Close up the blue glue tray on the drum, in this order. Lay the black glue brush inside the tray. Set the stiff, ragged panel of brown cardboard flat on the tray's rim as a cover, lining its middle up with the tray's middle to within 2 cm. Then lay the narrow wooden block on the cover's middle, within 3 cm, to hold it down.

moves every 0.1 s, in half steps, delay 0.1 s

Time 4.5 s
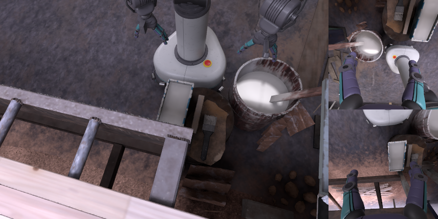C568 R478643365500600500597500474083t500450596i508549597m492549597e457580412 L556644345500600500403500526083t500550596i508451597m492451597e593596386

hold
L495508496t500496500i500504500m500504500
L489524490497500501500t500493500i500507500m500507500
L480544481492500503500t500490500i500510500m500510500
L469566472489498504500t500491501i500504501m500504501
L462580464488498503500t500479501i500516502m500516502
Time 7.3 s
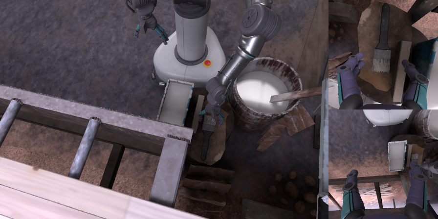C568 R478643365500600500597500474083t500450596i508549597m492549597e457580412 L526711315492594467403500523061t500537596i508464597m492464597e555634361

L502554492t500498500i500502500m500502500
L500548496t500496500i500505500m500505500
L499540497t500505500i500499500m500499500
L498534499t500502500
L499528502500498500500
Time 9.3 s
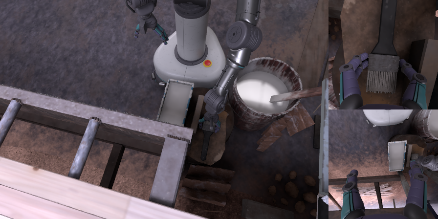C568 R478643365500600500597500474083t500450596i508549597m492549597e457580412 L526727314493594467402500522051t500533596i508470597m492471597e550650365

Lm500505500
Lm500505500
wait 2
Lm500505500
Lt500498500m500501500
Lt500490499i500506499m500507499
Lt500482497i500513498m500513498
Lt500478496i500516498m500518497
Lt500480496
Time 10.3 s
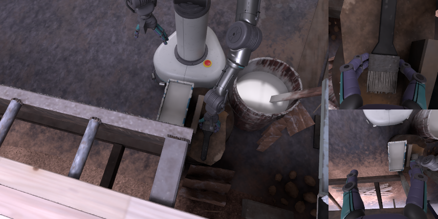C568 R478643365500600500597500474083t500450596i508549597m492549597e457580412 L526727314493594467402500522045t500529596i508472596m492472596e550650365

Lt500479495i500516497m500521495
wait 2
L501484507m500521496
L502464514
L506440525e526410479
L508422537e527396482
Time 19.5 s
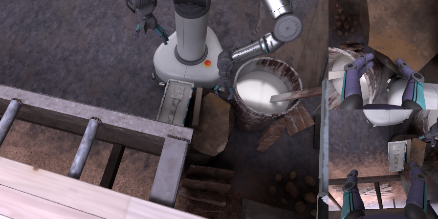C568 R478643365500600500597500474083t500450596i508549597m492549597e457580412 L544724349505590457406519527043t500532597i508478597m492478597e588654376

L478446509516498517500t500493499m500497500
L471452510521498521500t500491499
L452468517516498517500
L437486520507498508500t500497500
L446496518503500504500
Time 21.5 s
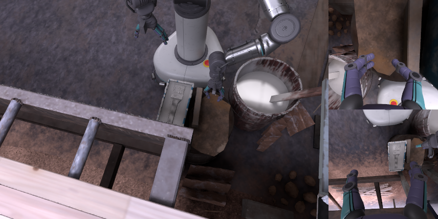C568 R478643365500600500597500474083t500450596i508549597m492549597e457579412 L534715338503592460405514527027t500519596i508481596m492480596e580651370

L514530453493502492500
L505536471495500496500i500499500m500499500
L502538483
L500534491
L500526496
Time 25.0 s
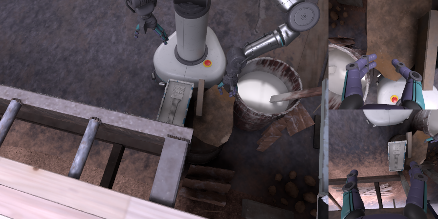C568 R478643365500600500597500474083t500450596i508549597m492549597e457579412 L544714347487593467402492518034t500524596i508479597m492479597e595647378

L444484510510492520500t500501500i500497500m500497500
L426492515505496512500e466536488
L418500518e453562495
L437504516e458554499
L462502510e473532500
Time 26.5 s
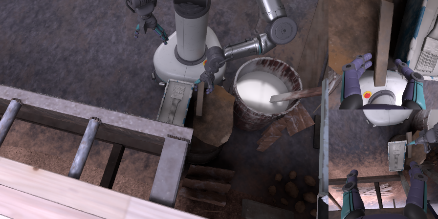C568 R478643365500600500597500474083t500450596i508549597m492549597e457580412 L521717352477593472403479512038t500525596i508476597m492476597e582661377

L497530501
L500526500
L500520500e495516511
L499512502
hold
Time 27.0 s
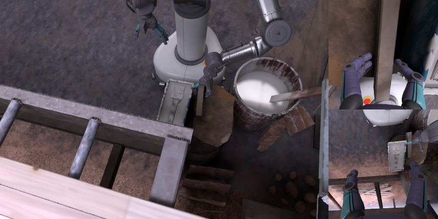C568 R478643365500600500597500474083t500450596i508549597m492549597e457579412 L520724352476593472403479513038t500525596i508476597m492476597e580665379

hold
Lt500498500i500502500m500502500
Lt500495500i500505500m500505500
hold
Lt500495500i500505500m500505500
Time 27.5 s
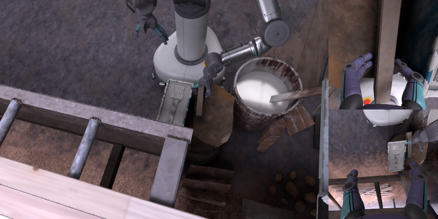C568 R478643365500600500597500474083t500450596i508549597m492549597e457580412 L520724352476593472403479513033t500522596i508478597m492478597e580665379

L500500500t500495500i500505500m500505500
Lt500494500i500505500m500505500
Lt500498500i500505500m500505500
Lt500500499i500505500m500501500
Lt500483493i500512496m500513496
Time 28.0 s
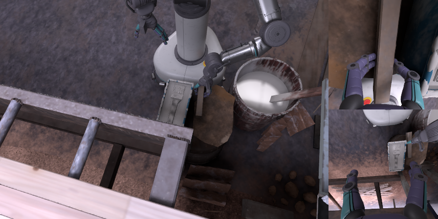C568 R478643365500600500597500474083t500450596i508549597m492549597e457580412 L520724352476593472403479513024t500519597i508484597m492483597e580665379

Lt500468481i500522489m500524489
Lt500462469i500530481m500532481
Lt500464470
Lt500465471i500531481m500532481
Lt500466472m500532480
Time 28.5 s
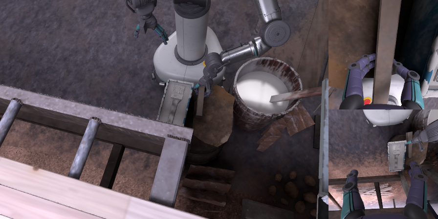C568 R478643365500600500597500474083t500450596i508549597m492549597e457580412 L520724352476593472403479513020t500515595i508484597m492484597e580665379

Li500532480
Rt500502500i500499500m500499500 L500498500
R499502502501504498500t500505500i500495500m500495500 L502486501
R501506503503510495500t500508500i500492500m500492500 L504470500
R500514504504516491500t500510500i500490500m500490500 L506452501
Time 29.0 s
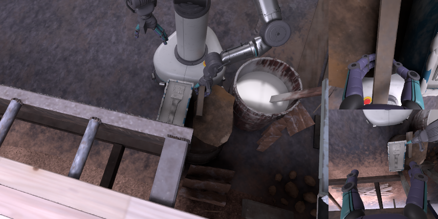C568 R478643365501600500596499472081t500454596i508546597m492546597e456580412 L520722352476593472403479513019t500515595i508484597m492484597e582663378

R500520504506520487500t500510500i500489500m500489500 L508438506
R501522507507524486500t500508500i500489500m500489500 L511430514
R501522507507528486500t500507500i500489500m500489500 L511424519e525480503
R501524507510528485500t500505500i500496500m500496500 L511422523e522490509
R501524507508528484500t500505500i500496500m500496500 L511428523e518494509
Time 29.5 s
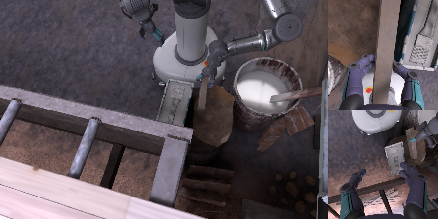C568 R478649366514599505587490451053t500466596i508530597m492530597e453582410 L523704355476593472403479513019t500515595i508484597m492484597e588657378

R501522507507526486500t500505500i500500499m500500499 L508446520e511496505
R501520507506524487500t500507500i500490499m500490499 L505464513e505498503
R500514504504518491500t500497500i500499500m500499500 L502482505e502500501
R501508503504510493500t500499499i500499500m500499500
R499504502502504496500t500503499i500499500m500499500
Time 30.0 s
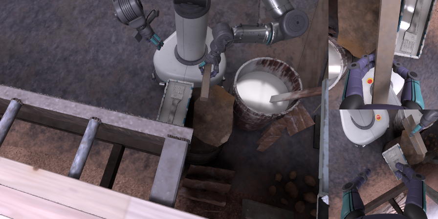C568 R478654368527596507573484434043t500471597i508525597m492525597e449584409 L525693359476593472403479513019t500515595i508484597m492484597e590657379

R500502500t500521495i500486497m500486497
Rt500501500i500501500m500501500 Lt500466474
Rt500497500
hold
hold
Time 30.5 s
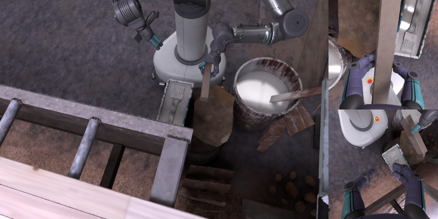C568 R479655368528596507573484433038t500475596i508524597m492524597e449585409 L525694359476593472403479513020t500515595i508485597m492484597e590657379

R499502502501504498500i500501500m500501500 L499498502500506500500
R499506502502508496500 L496498503499512502500
R501510503504512493500 L492496503497522501500
R502514505504516491500 L489496504497530501500
R499516506505518489500 L488496505496534500500
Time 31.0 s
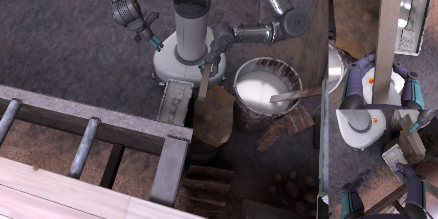C568 R479657368532595507567482428042t500473595i508526597m492526597e447586409 L523693360473593474406479525020t500515595i508485597m492484597e590656378

R499518506508522488500 L488496505496534500500
R501520507508524488500 L487496505497536501500
R501520507506524487500 L487496505497536501500
R501522507507522486500 L486498506497536501500
R501522507507524486500 L486496506496536503500e496500498
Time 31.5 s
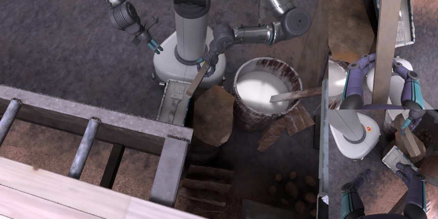C568 R479662370544590504548481414042t500473595i508526597m492526597e442589408 L520692361465592482419480555019t500515595i508485597m492484597e590654377

R501520507506524487500 L487496505495536502500e495500497
R501520507506524487500 L487496505496536500500e494498495
R501522507506522487500 L487496505497538501500
R499520506506522487500 L487496505497538501500
R501520507507524486500 L487496505496536500500
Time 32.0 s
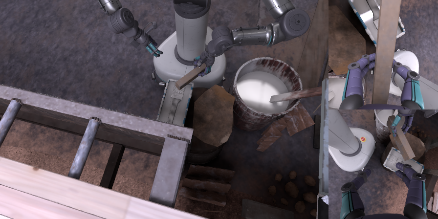C568 R479668372555583499526482405042t500473595i508526597m492526597e436594408 L516692362459591492444481580019t500515595i508485597m492484597e588653375

R501520507507524486500 L487496505497536501500
R501520507508524488500 L487496505497536501500t500466475i500532479m500533479
R501520507506524487500 L488498505497536501500
R501520507506522487500 L488496505495536502500e486504493
R501520507506522487500 L487496505495536502500
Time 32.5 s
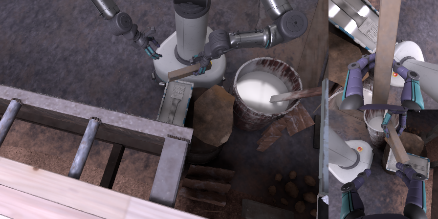C568 R480673374564576490501486401042t500473595i508526597m492526597e429601408 L512691364458591504474484595020t500515595i508485597m492484597e585652373

R501520507507524486500 L487496505497536501500
R501522507507524486500 L487496505497536501500
R501522507506524487500 L487496505497536501500
R502520505506522487500 L487496505496536500500
R502518505505520489500 L487498505496534500500
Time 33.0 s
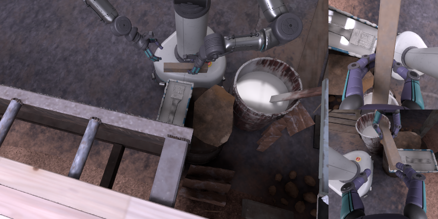C568 R480679375570569480478494403042t500473595i508526597m492526597e422611411 L509690365460590515508487599020t500515595i508485597m492484597e580651370

R502514505504516491500 L487498505497532501500e478504494
R500510504504512493500 L491496505497524501500
R501508503503508495500 L495498502499516502500
L497498501500508500500
R500500500500502500500
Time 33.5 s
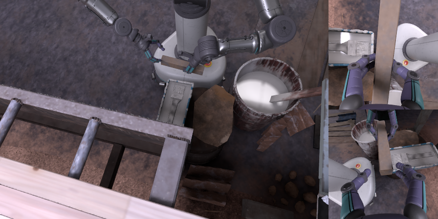C568 R480682376572564474466500406042t500473595i508526597m492526597e419616413 L506690366464591522531489594020t500515595i508485597m492484597e576652368

hold
L500500500
R502500501
R508506497502500501500
R518512491503498504500
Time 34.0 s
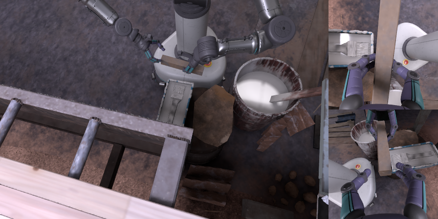C568 R481683376572564473466500406042t500473595i508526597m492526597e419617412 L506690366464591522531489594020t500515595i508485597m492484597e576652368

R527520486504498506500
R531522486503498508500
R529520487501498507500
R522514491500500504500
R512508495501500503500 Lt500466476i500532478
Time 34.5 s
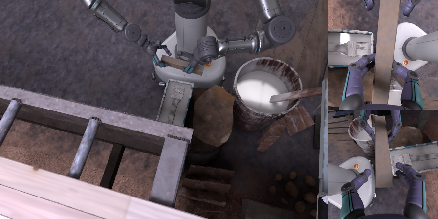C568 R488688373568569476467500406042t500473595i508526597m492526597e426619403 L506690366464591522531489594020t500515595i508485597m492484597e576652368

hold
hold
Rt500502501i500498500m500498500
Rt500505501i500495500m500495500
hold
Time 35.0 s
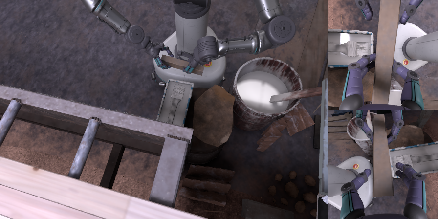C568 R489688372568570476467500406040t500474596i508526597m492526597e426619402 L506690366464591522531489594020t500516595i508485596m492484596e576652368

Rt500505500i500495500m500495500
Rt500505500i500495500m500495500
Rt500506500i500495500m500495500
Rt500506500i500495500m500495500
Rt500506500i500495500m500495500
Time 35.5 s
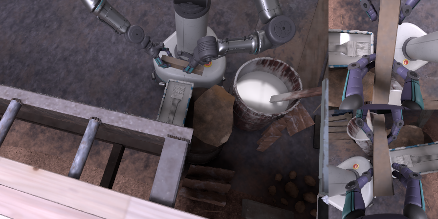C568 R489688372568570476467500406025t500482596i508518597m492518597e426619402 L506690366464591522531489594020t500516595i508485596m492484596e576652368

Rt500500499i500495500m500495500
Rt500510496i500493498m500493498
Rt500526486i500482492m500481492
Rt500536472i500472484m500472484
Rt500537469i500470482m500470482
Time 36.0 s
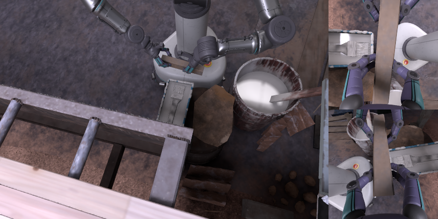C568 R489688372568570476467500406021t500484596i508515597m492516597e426619402 L506690366464591522531489594020t500516595i508485596m492484596e576652368

Ri500470482
Rt500535470m500469481
Rt500535471i500469481
hold
Lt500472484i500526485m500526486
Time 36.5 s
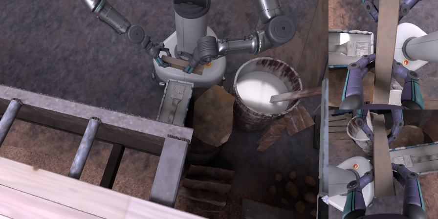C568 R489688372568570476467500406019t500485595i508515596m492516597e426619402 L506690366464591522531489594020t500516595i508485596m492484596e576652368

Lt500489497i500510497m500510497
Lt500501500i500500501m500500501
Li500499500m500499500
hold
Lt500500499i500500499m500500499
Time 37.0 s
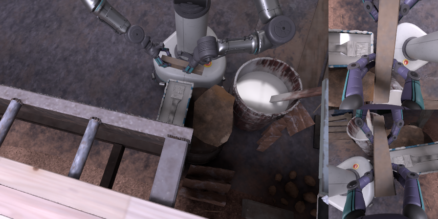C568 R489688372568570476467500406019t500485595i508515596m492516597e426619402 L506690366464591522531489594024t500518596i508483597m492482597e576652368

Lt500502499i500498499m500498499
Lt500507500i500493500m500493500
Lt500508500
Lt500505501m500495500
Lm500498500
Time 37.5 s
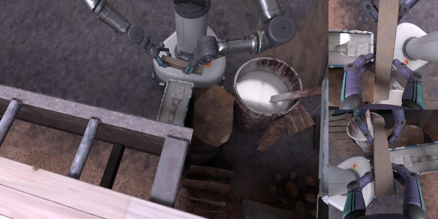C568 R489689372568570476467500406019t500485595i508515596m492516596e426619402 L506690366464591522531489594036t500525595i508477597m492477597e576652368

hold
L502498501
L505484498
L511470496
L508478497e510464489
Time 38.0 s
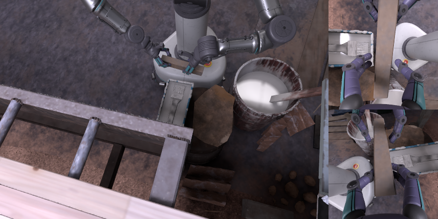C568 R489689372568570476467500406019t500485595i508515596m492516596e426619402 L507687366464591522531489594038t500525596i508476597m492476597e577650368

Le503448484
Le499442484
Le498436486
Le493436488
Le487436489
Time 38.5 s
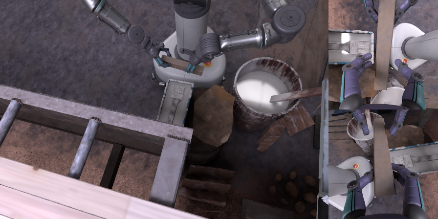C568 R489689372568570476467500406019t500485595i508515596m492516596e426619402 L508686366464591522531489594038t500525596i508476597m492476597e577634364

Re500498500 Le481438493
Rt500535472 Le476440495
Le472442498
Le469442500
Le465444503
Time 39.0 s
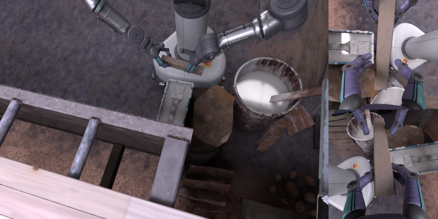C568 R489689372568570476467500406019t500485595i508515596m492516596e426619402 L507686366464591522531489594038t500525596i508476597m492476597e570618363

Le462450506
Le463454508
Le464462509
Le467470508
Le469474509
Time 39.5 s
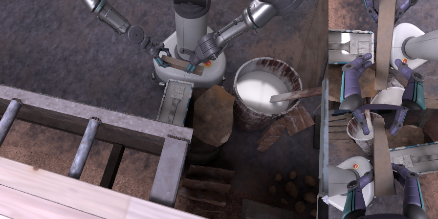C568 R489689372568570476467500406019t500485595i508515596m492516596e426619402 L508686366464591522531489594038t500525596i508476597m492476597e560606365

Le471476510
Le471480508
Le473482509
L506494501497500501500t500497500i500503500m500503500e483480512
L518482500492500503500t500495500i500505500m500505500
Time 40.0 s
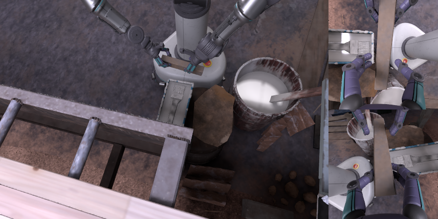C568 R489689372568570476467500406019t500485595i508515596m492516596e426619402 L508686366464591522531489595038t500525596i508476597m492476597e553600368

L528482498483502507500t500495500i500505500m500505500
L531504500473502509500t500495500i500505500m500505500
R497498501500502500500 L532522502468502511500t500491498i500507499m500507499
R490496502498506499500 L533528505467502513500t500499500i500501500m500501500
R481492502499512497500t500535473i500469480m500469480 L533530505465502512500t500499500i500501500m500501500
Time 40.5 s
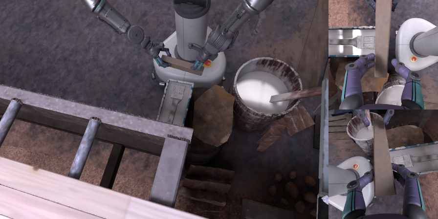C568 R488688372567570476466500406019t500485595i508515596m492516596e425619403 L515686365457590503532513594022t500517595i508483597m492483596e560599369

R468488502499520497500 L531530504465502512500t500502500i500499500
R456484503497526496500 L531528504465502512500t500501500
R450482502497530496500 L531528504464502514500
R445482502497532496500 L531530504464502514500
R446482500497532496500 L532530502465502512500
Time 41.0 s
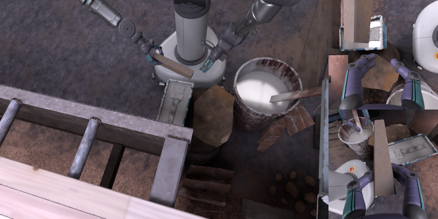C568 R477685372562567460446500416019t500485595i508515596m492515596e416619416 L524694366446581475531546583024t500518596i508483597m492483597e565610364

R448482501497532496500 L532528502465502512500
R452484503497530496500 L532530502465502512500
R461486503499526497500 L532530502467502513500
R470490501499518497500 L532530502466502515500
R482494500498510499500 L532530502464502514500
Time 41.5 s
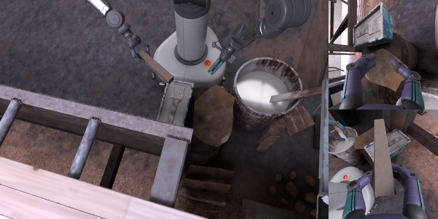C568 R464680373551565443425500434019t500485595i508515596m492515596e411620429 L532702367437562453525573563024t500518596i508483597m492483597e575630363

L531530504465502512500
L531530504465502512500
R500498500500500500500 L532532502465502512500
L532532502465502512500
L532530502467502513500
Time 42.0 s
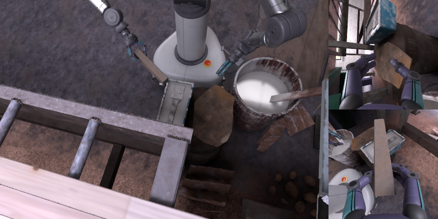C568 R463680373549564441423500436019t500485595i508515596m492515596e410620430 L541711367430535439516592535024t500518596i508483597m492483597e580649369

L530530503467502513500
L526528502465502512500
L522536500471502510500
L512558497483500507500
L503568495492500503500
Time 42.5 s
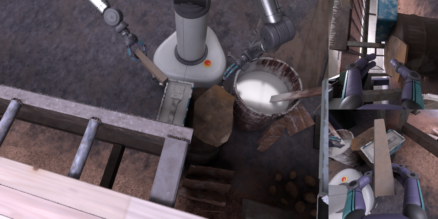C568 R463680373549564441423500436019t500485595i508515596m492515596e410620430 L548720368426509434506600507024t500518596i508483597m492483597e579666379

L498556495
L497538496
L499518497
hold
hold
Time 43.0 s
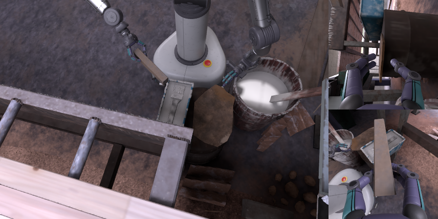C568 R463680373549564441423500436019t500485595i508515596m492515596e410620430 L548731367426507433505600504024t500518596i508483597m492483597e575673385

L491500491
L479500483t500499500i500501500m500502500
Rt500535474i500469479 L477498480t500496500i500504500m500504500
L478500481t500490497i500508498m500508498
L479500483t500500501i500501500m500501500
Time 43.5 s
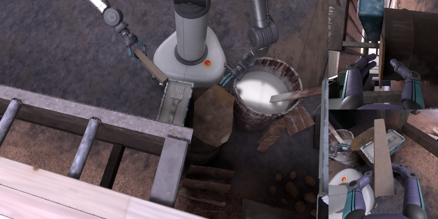C568 R463680373549564441423500436019t500485595i508515596m492515596e410620430 L544731363426507433505600504020t500516596i508485596m492485597e573673383

L483498485t500499501i500501501m500500501
L491498491t500489496i500509497m500509497
Lt500500501i500500501m500500501
L500500500m500499500
Lt500503502i500498501m500498501
